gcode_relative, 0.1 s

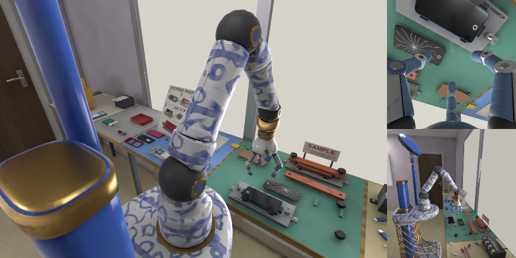R 446 -83 93, -1 -3 -100, 10 99 -3, 79, tips 0 -48 147, 41 24 147, -41 24 147. Base. Camera -211 -231 623, 71 51 -48, 57 -82 -3

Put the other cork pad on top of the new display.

G91 G1 X21.9 Y8.7 Z0.1 A-0.5 B0.1 C-0.5 S79.8
